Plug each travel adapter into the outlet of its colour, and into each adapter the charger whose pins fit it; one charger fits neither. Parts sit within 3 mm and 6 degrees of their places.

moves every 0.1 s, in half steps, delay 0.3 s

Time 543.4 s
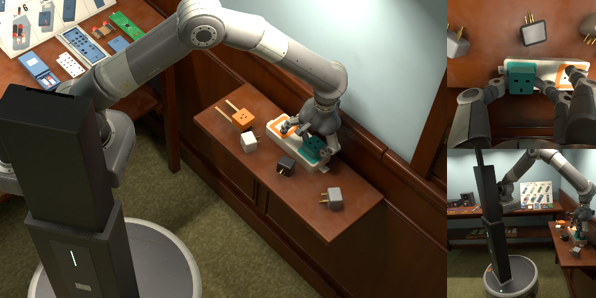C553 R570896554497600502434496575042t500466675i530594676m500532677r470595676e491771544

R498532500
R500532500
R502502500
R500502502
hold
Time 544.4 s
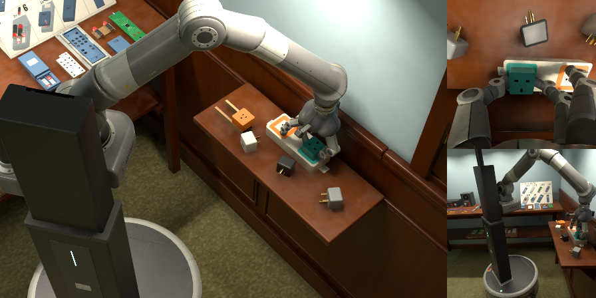C553 R570898554497600503434496575042t500467675i530594676m500532677r470595676e492772544

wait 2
R500496502t500520494m500468489
Rt500501500m500499500
Rt500499500m500501500
Rt500498500m500502500
R500496500t500497500m500503500
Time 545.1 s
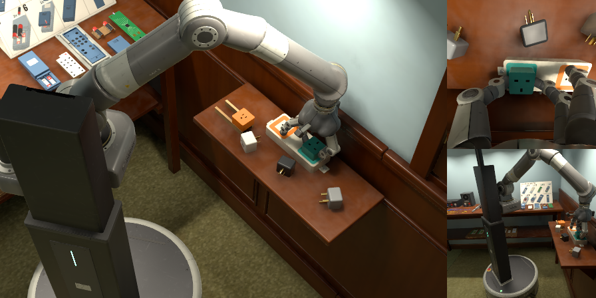C553 R570898554497600502434496575044t500465675i530594676m500533678r470595676e491771544

R500494500t500495500i500509496m500505500r500509496
R498484502t500494500i500519490m500505500r500519490
R493470503t500496500i500518490r500520489
R480454510i500516490r500516489
R463442521i500513491r500511491
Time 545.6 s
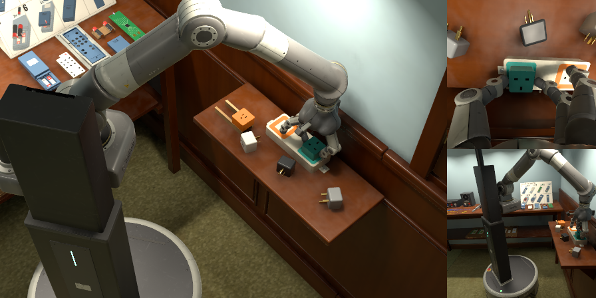C553 R570896555497600502434496575055t500460675i530602672m500538678r470603672e491770544

R435444538i500511492r500505496
R412454551r500510491
R400470559i500503497r500509492
R397488562500500500500r500505496
R397506564i500502498r500505496
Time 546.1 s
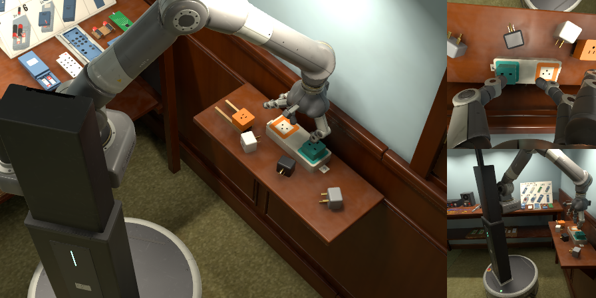C553 R556882563498600503434497575058t500458675i530623659m500540678r470619662e477757546

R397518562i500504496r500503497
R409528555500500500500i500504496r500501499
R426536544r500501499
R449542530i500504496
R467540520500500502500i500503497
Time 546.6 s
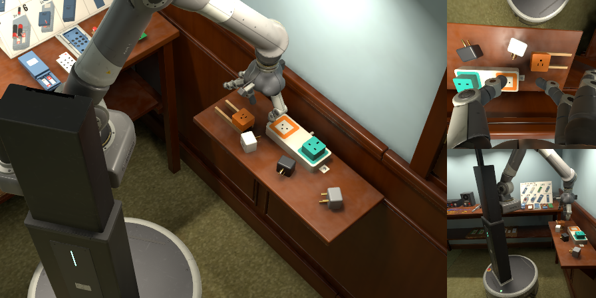C553 R528884579499600502435498576058t500458675i530622659m500540678r470623658e461747551

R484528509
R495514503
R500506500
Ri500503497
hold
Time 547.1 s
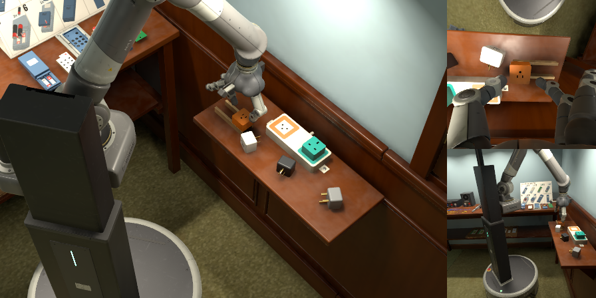C553 R519893584498600502435497576058t500458675i530621660m500540678r470623658e462749555

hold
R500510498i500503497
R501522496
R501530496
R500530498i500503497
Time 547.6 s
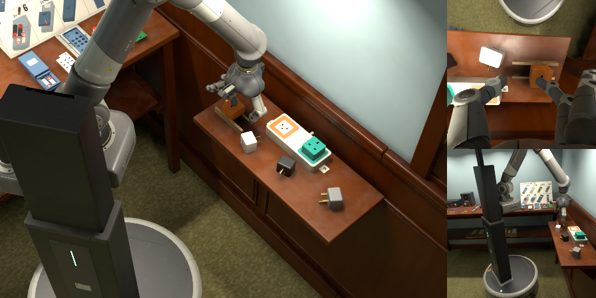C553 R519894584498600502435497576058t500458675i530620661m500540678r470623658e463749555

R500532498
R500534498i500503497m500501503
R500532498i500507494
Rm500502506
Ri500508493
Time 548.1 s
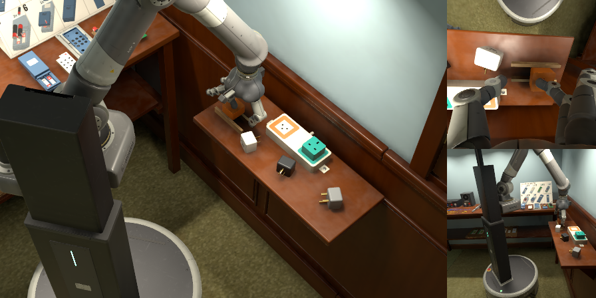C553 R519897584497600505434494575058t500458675i530617663m500539674r470623658e466751554

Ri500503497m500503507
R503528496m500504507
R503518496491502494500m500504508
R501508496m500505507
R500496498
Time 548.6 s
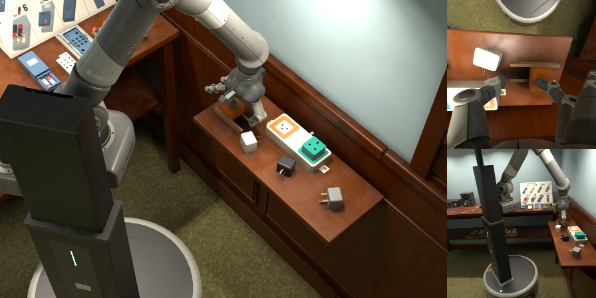C553 R519897584496600506434493575057t500458675i530624657m500538675r470623658e467751553

R500488500
R498486502m500504501
R500486500m500499498
Rm500497496
R500496500
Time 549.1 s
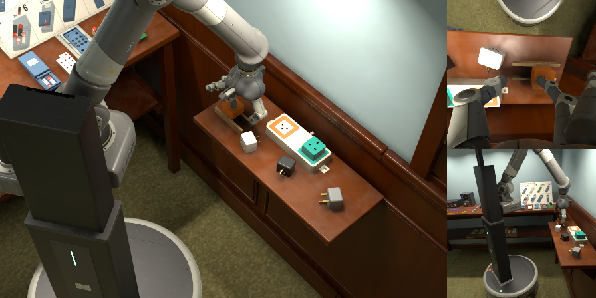C553 R519894584498600503435496576062t500458675i530625657m500543682r470623658e463749554

hold
R500500500
hold
hold
R494492509
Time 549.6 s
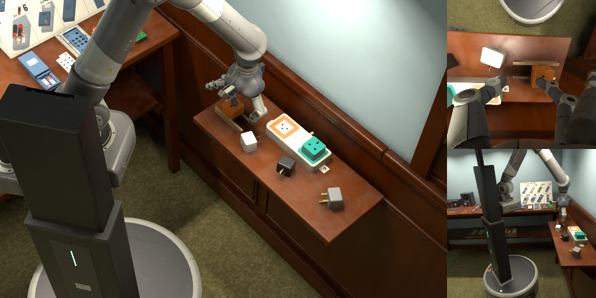C553 R519893584499600502435498576058t500458675i530625657m500540678r470623658e462749554

R486488519
R474492537
R467502548
R473510541
R483516525
